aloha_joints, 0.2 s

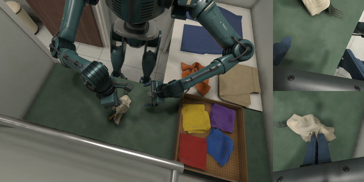R joints 63 10 -51 87 60 -103 -47, 502 6 998, 10 24 -97, 94 28 17, 2. L joints 65 55 -89 108 94 -55 -30, 396 135 860, -5 -51 -86, -96 -21 18, 102. Torso joints 421. Base. Camera 638 89 1530, -36 -2 -93, -17 99 5
[1.143, 0.954, -1.554, 1.888, 1.646, -0.952, -0.519, 0.93, 1.094, 0.174, -0.890, 1.525, 1.039, -1.804, -0.827, 0.02, 0.421, 0.000, 0.000, 0.000]

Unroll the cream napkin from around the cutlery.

[1.110, 0.946, -1.529, 1.846, 1.734, -0.935, -0.607, 0.96, 1.094, 0.174, -0.890, 1.525, 1.040, -1.804, -0.826, 0.00, 0.421, 0.000, 0.000, 0.000]
